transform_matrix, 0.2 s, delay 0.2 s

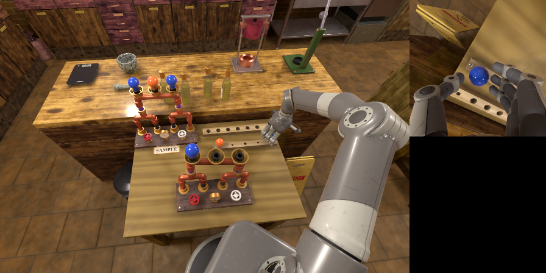R 702 186 81, 0 0 -100, -93 38 0, 58, tips 0 -42 176, 30 39 178, 0 40 178, -30 39 178. Base. Head 32 55. Camera 1 195 922, 48 30 -82, 53 -85 0
matrix: -0.376 -0.926 -0.003 0.702 -0.926 0.376 -0.004 0.186 0.005 0.001 -1.000 0.081; gripper: 0.058; thumb: 0.000 -0.042 0.176; index: 0.030 0.039 0.178; middle: 0.000 0.040 0.178; ring: -0.030 0.039 0.178
base: 0.000 0.000 0.000
head: 0.563 0.965

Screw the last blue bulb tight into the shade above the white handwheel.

matrix: -0.376 -0.927 -0.001 0.702 -0.927 0.376 -0.004 0.186 0.004 -0.001 -1.000 0.071; middle: 0.000 0.039 0.178; ring: -0.030 0.038 0.178
head: 0.561 0.965
